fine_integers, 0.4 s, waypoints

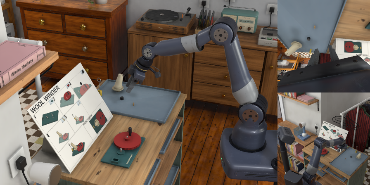R 612 -146 129, 48 -3 -88, -16 98 -12, 34. Base. Camera 389 1437 1039, 10 -86 -51, -99 -10 -1
61192,-14567,12852,-2494,26375,-1099,3426,0,0,0

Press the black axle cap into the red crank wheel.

64107,-23070,6605,1798,26133,-512,3426,-5,-7,0
